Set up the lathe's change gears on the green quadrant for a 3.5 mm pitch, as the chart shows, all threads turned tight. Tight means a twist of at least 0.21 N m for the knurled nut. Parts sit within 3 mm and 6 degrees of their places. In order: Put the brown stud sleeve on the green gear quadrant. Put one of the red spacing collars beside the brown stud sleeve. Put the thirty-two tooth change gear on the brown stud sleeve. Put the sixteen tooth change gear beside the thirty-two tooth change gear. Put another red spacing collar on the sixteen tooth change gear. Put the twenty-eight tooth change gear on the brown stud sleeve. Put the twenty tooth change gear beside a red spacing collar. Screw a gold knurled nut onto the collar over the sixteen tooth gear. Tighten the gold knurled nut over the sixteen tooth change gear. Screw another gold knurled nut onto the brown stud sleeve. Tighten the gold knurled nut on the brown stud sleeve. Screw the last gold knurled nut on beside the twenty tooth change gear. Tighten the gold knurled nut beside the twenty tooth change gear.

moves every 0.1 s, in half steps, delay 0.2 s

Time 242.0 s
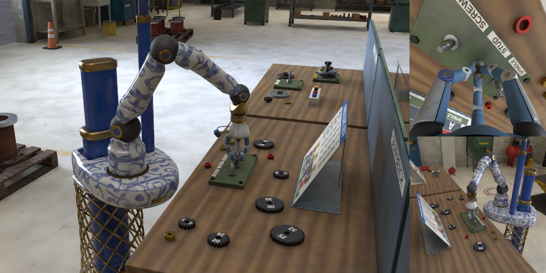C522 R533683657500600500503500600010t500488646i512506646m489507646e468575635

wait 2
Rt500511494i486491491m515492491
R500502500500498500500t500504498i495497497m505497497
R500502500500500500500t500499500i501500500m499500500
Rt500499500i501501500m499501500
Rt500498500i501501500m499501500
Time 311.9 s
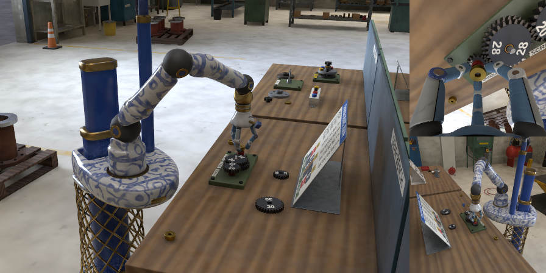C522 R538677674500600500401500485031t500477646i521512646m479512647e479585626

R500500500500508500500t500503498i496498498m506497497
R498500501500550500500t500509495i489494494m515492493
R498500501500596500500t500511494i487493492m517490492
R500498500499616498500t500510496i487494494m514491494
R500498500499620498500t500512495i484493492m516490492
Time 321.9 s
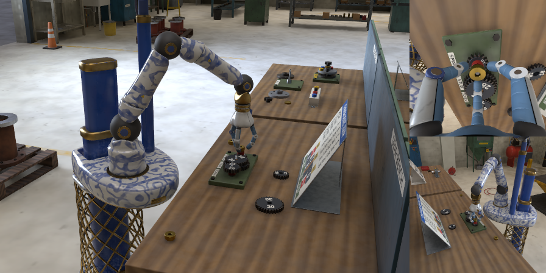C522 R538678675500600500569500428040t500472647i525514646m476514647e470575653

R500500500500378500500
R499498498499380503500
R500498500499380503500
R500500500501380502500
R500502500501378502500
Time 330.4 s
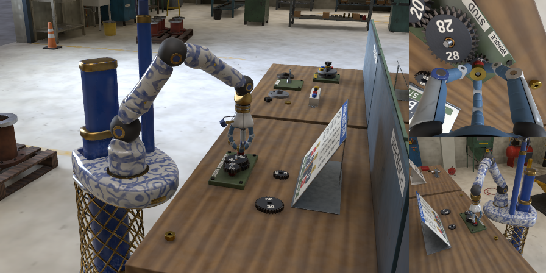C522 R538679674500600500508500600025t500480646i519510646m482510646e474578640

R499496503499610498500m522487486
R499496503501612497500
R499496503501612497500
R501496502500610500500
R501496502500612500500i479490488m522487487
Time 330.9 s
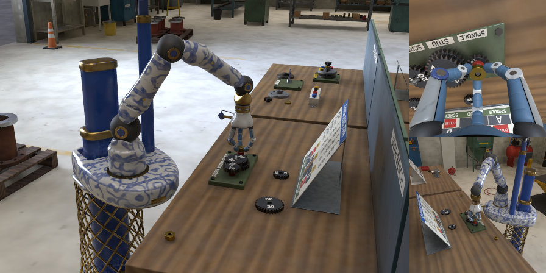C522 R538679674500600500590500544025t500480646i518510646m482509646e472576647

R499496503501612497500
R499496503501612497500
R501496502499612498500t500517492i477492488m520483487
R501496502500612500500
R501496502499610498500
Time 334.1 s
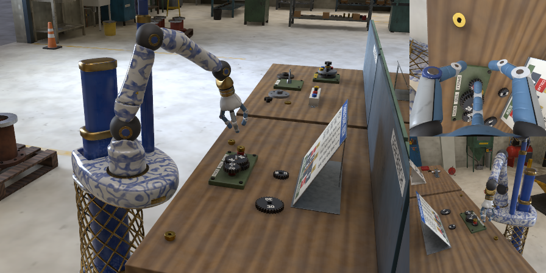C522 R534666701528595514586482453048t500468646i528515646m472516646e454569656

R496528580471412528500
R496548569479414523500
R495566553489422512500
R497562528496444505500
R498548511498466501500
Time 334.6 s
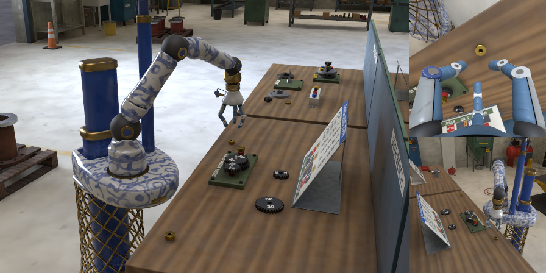C522 R532673722502600502593497536048t500468646i528515646m472516646e477581666

R499528503500484500500
R500512500
hold
hold
R500500500
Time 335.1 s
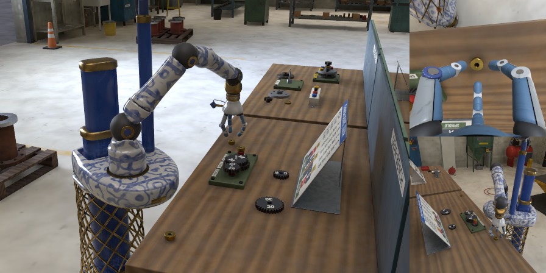C522 R531684726500600500578500563048t500468646i528515646m472516646e483587669

hold
R500502500t500501500i498499500m501499500
R499516498i497499499m503498499
R499534498t500506498i491495497m508495497
R502540499t500503500i497499500m503498500
R500534500t500507501i494497501m505497501
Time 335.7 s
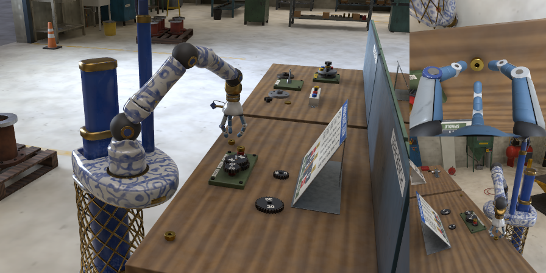C522 R531685726500600500578500562045t500469646i526515646m473516646e484588669

R500520500t500506502m504498502
R500508500t500504499i493496498m506496498
R500504500t500510495i486492493m514492493
R499504498t500514492i481489489m519489489
Rt500514494i483490491m518490491
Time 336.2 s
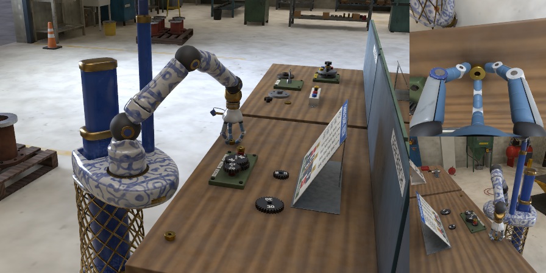C522 R531692726500600500578500562030t500477647i519511646m480511646e486590671

hold
hold
R500474500500496500500
R501442497500486500500m517491491
R499414484502464499500
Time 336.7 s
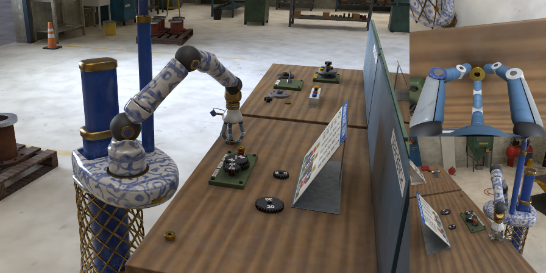C522 R531693726500600500578500562026t500478645i517510645m482510645e486590671

R499400468502440496500
R497410440505424482500
R497432417510418467500
R494456404507416455500
R494476402499416451500
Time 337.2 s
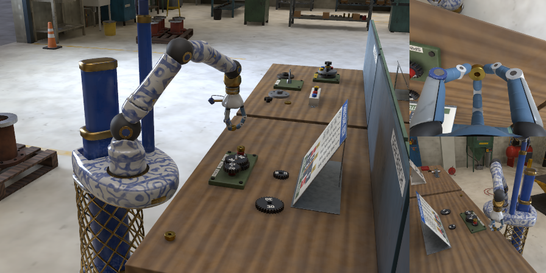C522 R532672719506600504547494588026t500478645i517510645m482510645e476580660

R494490402485416457500i485489491
R498496400472416468500
R501500397461416487500
R501504397454416506500
R504506398458418527500
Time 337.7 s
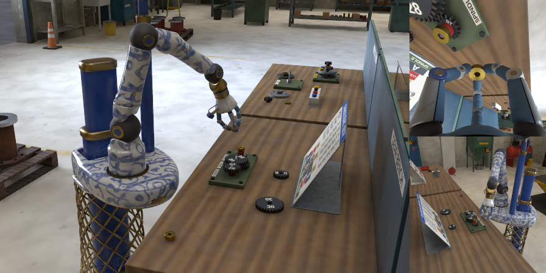C522 R532666693536592516468496595026t500478645i517510645m482510645e448567648

R506506397464422540500
R506508397474430540500
R505512407484440534500
R502520440492458521500e540522465
R502528470496476509500
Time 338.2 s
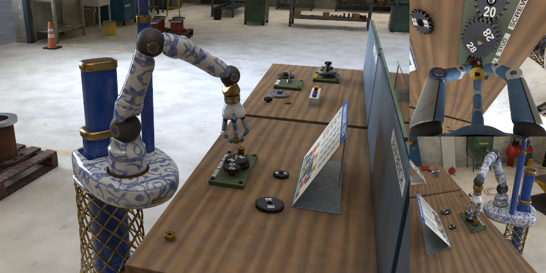C522 R532667666509600503412507546026t500478645i517510645m482510645e458571636

R499520491
R500510496
R500502500499500498500
hold
hold
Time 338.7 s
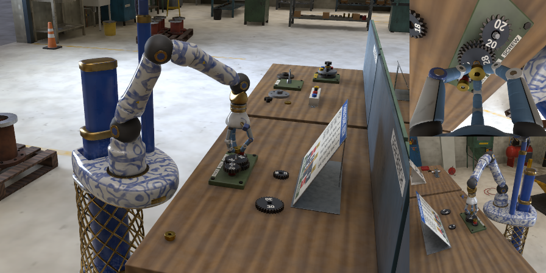C522 R532672657499600500404499527026t500478645i517510645m482510645e464574631

hold
R502504499
R503508501
R503512501
R500512500
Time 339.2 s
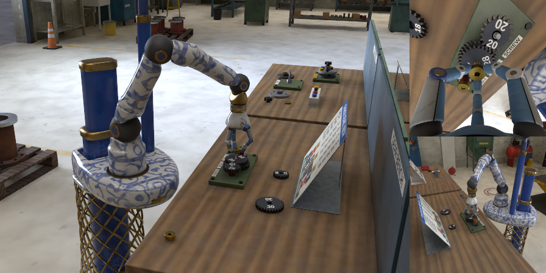C522 R532673657500600500404500527026t500478645i517510645m482510645e464574631

R500514500
R500514500
R500510500
R500506500
hold
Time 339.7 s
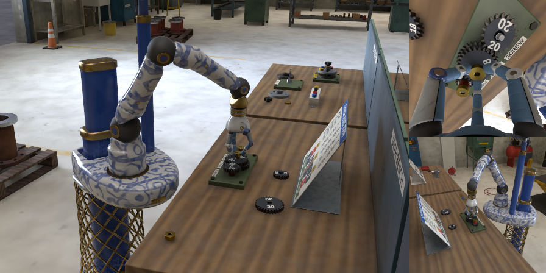C522 R532677657500600500404500527026t500478645i518510645m482510645e466576630

hold
R500500500500548500500
R500500500502598499500
R501500502501618497500
R500500500499618498500
R500500500500618500500
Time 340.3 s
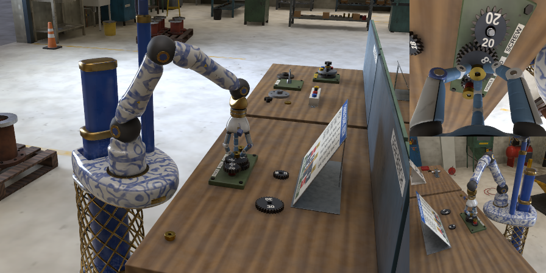C522 R532677657500600500419500558026t500478645i518509645m482511645e465575632

R500500500500618500500
R500500500500618500500
R500500500500618500500
R500500500500618500500
R498500501499618498500
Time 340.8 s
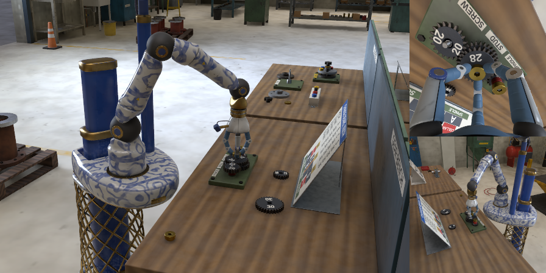C522 R533677657500600500515500599026t500478645i518509645m482510645e465573639

R498500501499620498500
R498500501500618500500
R498500501502618499500
R498500501500618500500
R498498501500620500500
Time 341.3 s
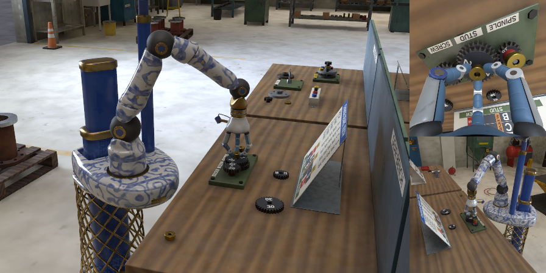C522 R533678657500600500595500531026t500478645i518509645m482511645e464573644

R498498501499618498500t500512495i483490491m516489491
R497500502499618498500
R498500504500618500500
R499498503502618499500
R499500503499616498500
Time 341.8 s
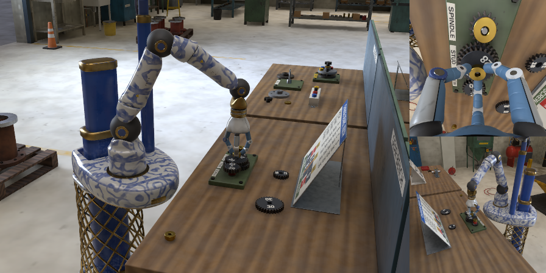C522 R533678657500600500571500430026t500479645i518510645m482511645e464572647

R498500504499618498500
R499498503500620500500
R499498503500618500500
R499500503500618500500t500508497i486492493m512491494
R500500504499618498500t500503499i495497498m504497498
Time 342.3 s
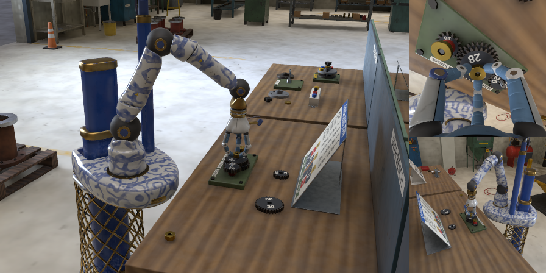C522 R533678657500600500469500405026t500479645i518510645m482511645e463572651

R500500504499610498500t500499500i500501500m499500500
R500500504500570500500i501501500m499501500
R499500503500516500500t500498500i501501500m498500500
R498500501500452500500t500498500m498501500
R500500500500404500500
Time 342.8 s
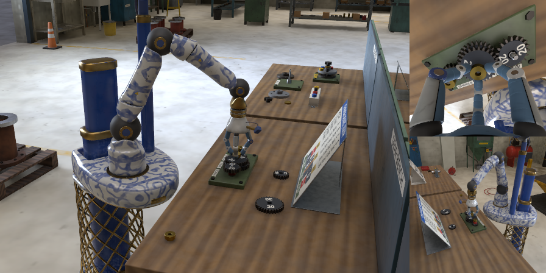C522 R533678657500600500405500470030t500477646i521511646m481512645e463572654

R500500500500382500500i499500499
R500500500500380500500
R500500500501378502500
R500500500501380502500
R500500500500380500500
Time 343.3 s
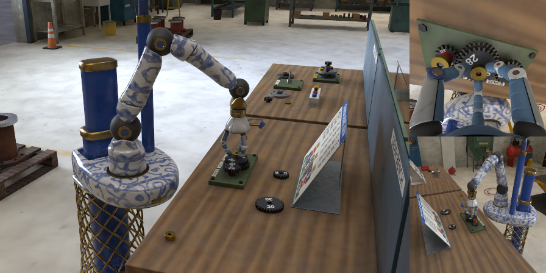C522 R533678657500600500455500411033t500475646i521513646m479513645e463572651

R499498498500380500500i500499500
R499500498500380500500
R500500500501378502500i501500500
R500500500501380502500t500499500i502501500m498500500
R502500499500380500500
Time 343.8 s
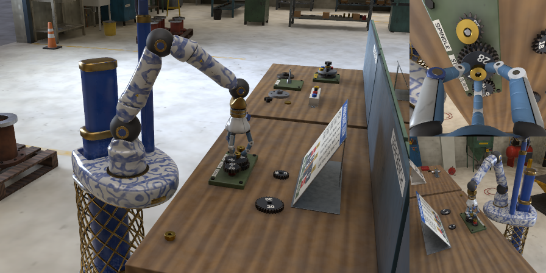C522 R532678657500600500561500421033t500475646i521512645m479513646e463572647

R500500500500378500500t500499500
R500500500498380501500t500498501i501501501m499500501
R499500498498380501500m499501501
R500500500501380502500i501501501
R500500500501380502500t500499500e502502489
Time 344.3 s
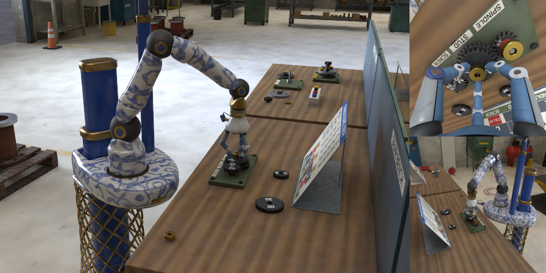C522 R533678657500600500598500521037t500474646i523513646m477513646e464572643

R500500500501380502500m499500500
R500498500498380501500
R499498498500380500500
R499500498501380502500
R500500500499380503500
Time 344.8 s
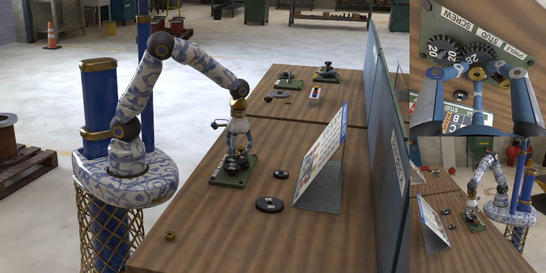C522 R533678657500600500524500597039t500472646i524514646m476514646e465573639

R500500500500378500500
R500500500500380500500t500502500i498499500m502499500
R499500498501380502500t500504500i496498500m504498500
R500502500501388502500t500504500
R500500500500430500500t500504500i496498500m504498500
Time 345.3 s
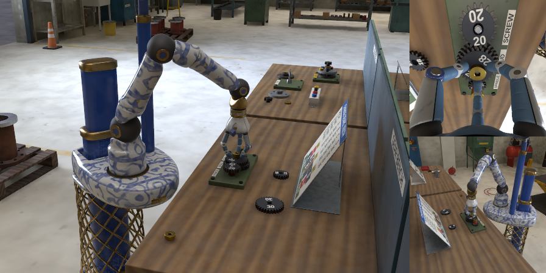C522 R532678657500600500423500563039t500473646i524514647m476514646e466575633

Rt500504500i496497500m504498500
R500500500500496500500t500505500i496497500m504498500
Rt500504498i494496497m506496497
Rt500509495i487493493m512493493
R498500501500510500500t500510495i487492493m513492493
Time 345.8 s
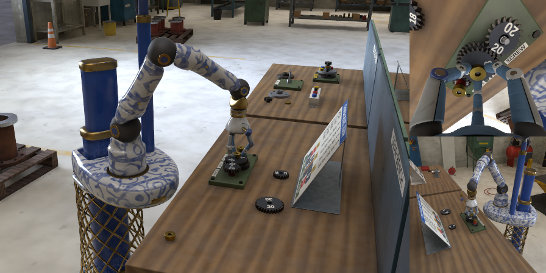C522 R533678657500600500401500514029t500478647i519511647m481511647e466576629

R500500500500550500500
R500498500499594498500i487493493
R500498500499616498500t500511496i486492493m513492494
R500498500499622498500t500512495i484491491m515491492
R500498500499620498500t500514494i482490491m517490491
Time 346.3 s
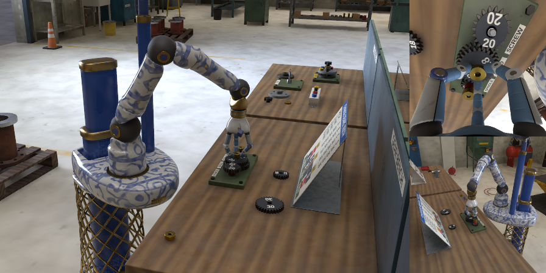C522 R532678657500600500418500557026t500478646i518511646m482510646e466575631

R500498500502620499500t500515493i481490490m518490490
R498498501502620499500
R498498501499622498500
R499496503499620498500
R500496500500622500500
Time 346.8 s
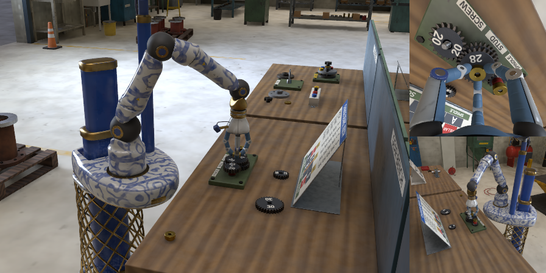C522 R533678657500600500516500599026t500479646i518511646m482510646e465573638

R500496500500620500500
R498496501499620498500
R498498501499620498500
R498498501502622499500
R498496501502622499500i483488490m519490490
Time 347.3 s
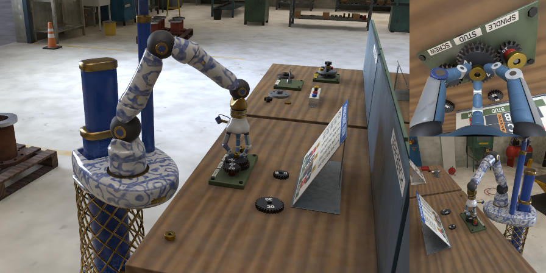C522 R533678657500600500596500528026t500479646i517511646m481510646e464573643

R498496501499620498500
R499496503499620498500
R499496503500620500500
R499496503500620500500
R499496503500620500500
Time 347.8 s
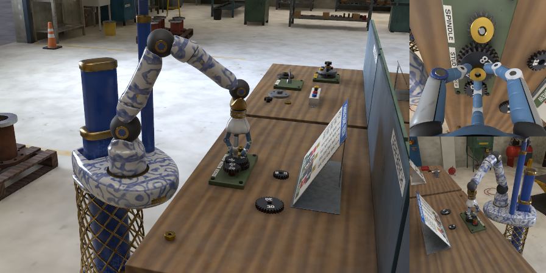C522 R533678657500600500567500425026t500479646i518511646m481511646e464572647

R498496501499620498500
R499496503499622498500
R499496503499622498500
R499496503500620500500t500510495i486491492m514491492
R499496503500620500500t500503499i495497498m505497498
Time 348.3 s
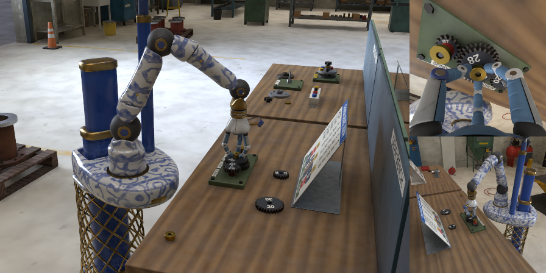C522 R533678657500600500462500408026t500480646i518511646m482511646e464572651

R499496503500612500500t500499500i499500500m499500500
R499496503499570498500t500499500i500501500m498500500
R498498501499516498500t500498500i500501500m497500500
R497500499500454500500t500498500i500501499m497501500
R499500498501404502500t500497500i501502499m497502500
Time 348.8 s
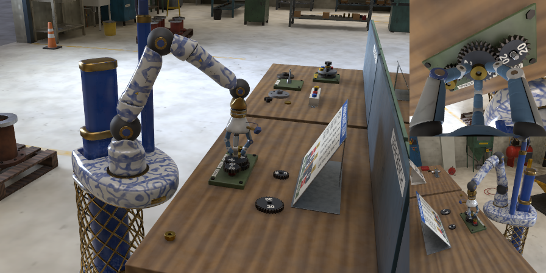C522 R533678657500600500405500469030t500478646i522512647m481512646e463572654

R500500500501384502500
R500500500500380500500m498501500
R500500500500378500500t500499500i501500500
R500500500500380500500t500498500i501500500m498500500
R500500500500380500500
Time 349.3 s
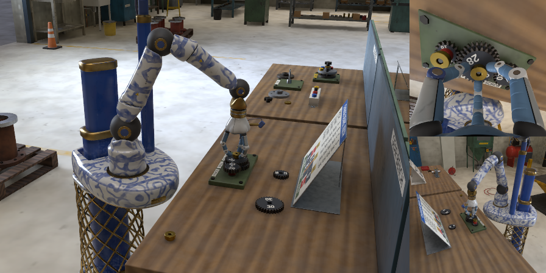C522 R532678657500600500466500406036t500475646i523514646m478514646e463572651

R499498498501380502500
R499498498501380502500
R500500500500380500500
R500500500500378500500
R500500500501378502500
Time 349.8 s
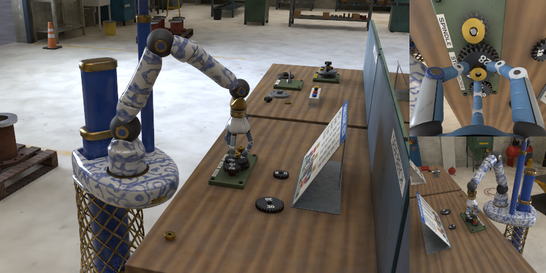C522 R532678657500600500570500428039t500473646i524514646m476514646e464572647

R502500499501380502500
R500500500500380500500
R499500498500380500500
R500500500498380501500e502502492
R500500500498378501500
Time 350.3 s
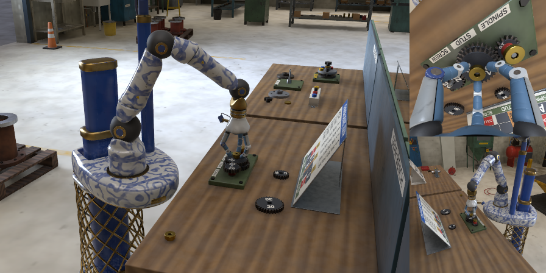C522 R532678657500600500595500532039t500473646i524514646m476514646e464573643

R500500500501380502500
R499500498501380502500
R500500500501380502500
R500500500500380500500
R499500498500380500500
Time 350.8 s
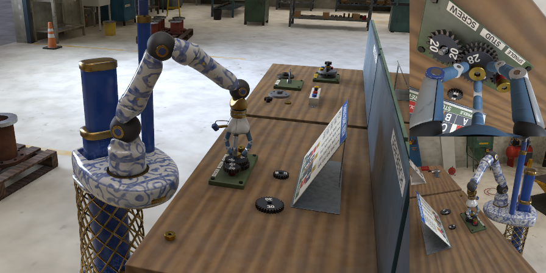C522 R533678657500600500511500599039t500473646i524514646m476514646e465573639

R499500498498380501500
R500500500499378503500t500501500i498499500m502499500
R500500500501380502500t500504500i496498500m504498500
R500500500501388502500
R500500500500430500500t500504500i496498500m504498500
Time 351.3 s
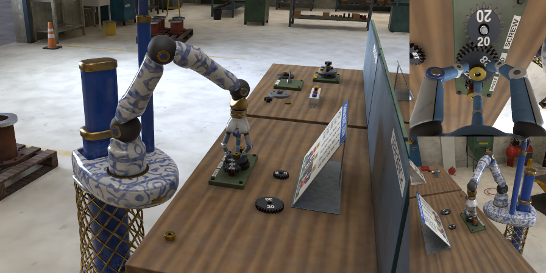C522 R533678657500600500415500553037t500473646i523513646m477513646e466575633

R500500500500476500500t500504500i496497500m504498500
R498500501500496500500i500499500m504498500
Rt500502499i497498498m503498498
R500500500500508500500t500508497i489494495m510494495
R500500500500550500500t500511495i485491492m514492493
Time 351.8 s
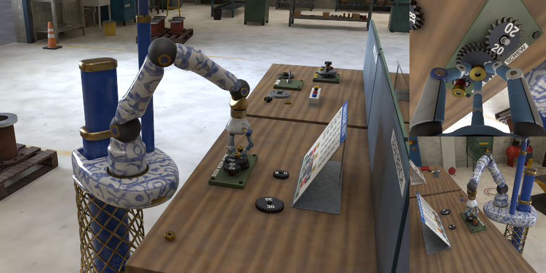C522 R533678657500600500401500513029t500477647i520512647m481511647e467576629

R500498500501596497500i486492493
R500498500501616497500t500511495i485492493m513492493
R500498500500620500500t500512494i483491491m514490492
R500498500500620500500t500514494i481490491m516489491
R498498501499620498500t500515493i480490490m517489490
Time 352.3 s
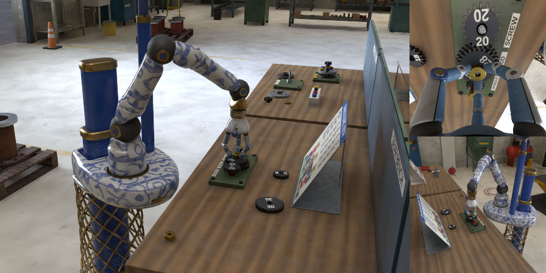C522 R533678657500600500432500574027t500478646i519510646m482511646e466575633

R498498501499622498500
R500498500500620500500i481490490m517489490
R500496500500620500500
R498496501499620498500
R498498501499620498500
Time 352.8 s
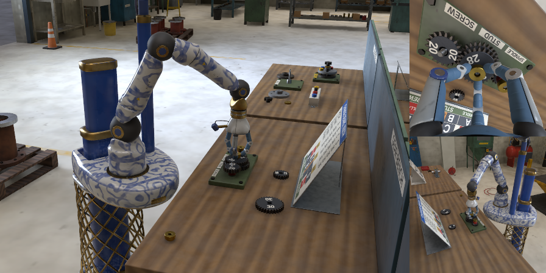C522 R533678657500600500537500593026t500478646i518510646m482511646e465573639

R498498501499622498500
R498496501500622500500
R498496501502620499500
R498498501501620497500i482490490m518487490
R498496501499620498500
